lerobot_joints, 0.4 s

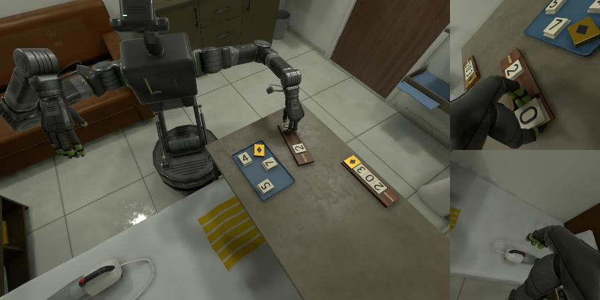R joints 111 54 -46 115 -96 115 -126, 436 -253 309, 0 0 -100, 100 0 0, 96, tips 15 -12 123, 21 106 124, 4 106 125, -13 107 122, -28 104 102. L joints 132 122 -111 117 79 -63 -1, 339 535 23, 1 0 -100, -100 -4 -1, 42, tips 14 -18 125, 24 -74 125, 7 -74 125, -10 -43 56, -22 -42 51. Torso joints 160. Base. Camera 918 94 849, -52 12 -84, 23 97 -1
{"right_j1.pos": 111.1, "right_j2.pos": 53.8, "right_j3.pos": -46.3, "right_j4.pos": 115.3, "right_j5.pos": -96.0, "right_j6.pos": 115.4, "right_j7.pos": -125.9, "right_grip.pos": 100, "right_thumb_x.pos": 15.0, "right_thumb_y.pos": -12.0, "right_thumb_z.pos": 123.1, "right_index_x.pos": 21.1, "right_index_y.pos": 105.6, "right_index_z.pos": 124.2, "right_middle_x.pos": 4.0, "right_middle_y.pos": 106.3, "right_middle_z.pos": 125.3, "right_ring_x.pos": -12.5, "right_ring_y.pos": 106.7, "right_ring_z.pos": 121.6, "right_little_x.pos": -28.1, "right_little_y.pos": 104.4, "right_little_z.pos": 102.2, "left_j1.pos": 131.5, "left_j2.pos": 121.8, "left_j3.pos": -111.4, "left_j4.pos": 117.2, "left_j5.pos": 78.9, "left_j6.pos": -63.4, "left_j7.pos": -0.7, "left_grip.pos": 43, "left_thumb_x.pos": 14.2, "left_thumb_y.pos": -17.7, "left_thumb_z.pos": 124.7, "left_index_x.pos": 24.1, "left_index_y.pos": -74.2, "left_index_z.pos": 125.4, "left_middle_x.pos": 6.7, "left_middle_y.pos": -74.1, "left_middle_z.pos": 125.1, "left_ring_x.pos": -10.4, "left_ring_y.pos": -42.6, "left_ring_z.pos": 55.8, "left_little_x.pos": -21.8, "left_little_y.pos": -41.7, "left_little_z.pos": 50.8, "t1.pos": 159.6, "forward.pos": 0.0, "left.pos": 0.0, "turn_left.pos": 0.0}

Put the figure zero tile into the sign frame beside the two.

{"right_j1.pos": 110.9, "right_j2.pos": 53.9, "right_j3.pos": -46.4, "right_j4.pos": 115.4, "right_j5.pos": -96.2, "right_j6.pos": 115.2, "right_j7.pos": -126.0, "right_grip.pos": 100, "right_thumb_x.pos": 14.9, "right_thumb_y.pos": -12.0, "right_thumb_z.pos": 123.1, "right_index_x.pos": 21.1, "right_index_y.pos": 105.6, "right_index_z.pos": 124.3, "right_middle_x.pos": 3.9, "right_middle_y.pos": 106.3, "right_middle_z.pos": 125.3, "right_ring_x.pos": -12.6, "right_ring_y.pos": 106.7, "right_ring_z.pos": 121.6, "right_little_x.pos": -28.2, "right_little_y.pos": 104.3, "right_little_z.pos": 102.2, "left_j1.pos": 136.3, "left_j2.pos": 130.5, "left_j3.pos": -114.2, "left_j4.pos": 119.9, "left_j5.pos": 78.3, "left_j6.pos": -51.5, "left_j7.pos": -7.2, "left_grip.pos": 51, "left_thumb_x.pos": 14.2, "left_thumb_y.pos": -14.7, "left_thumb_z.pos": 124.7, "left_index_x.pos": 24.1, "left_index_y.pos": -78.2, "left_index_z.pos": 125.4, "left_middle_x.pos": 6.7, "left_middle_y.pos": -78.2, "left_middle_z.pos": 125.1, "left_ring_x.pos": -10.5, "left_ring_y.pos": -42.2, "left_ring_z.pos": 56.7, "left_little_x.pos": -21.3, "left_little_y.pos": -41.7, "left_little_z.pos": 50.7, "t1.pos": 160.6, "forward.pos": 0.0, "left.pos": -0.1, "turn_left.pos": 0.0}
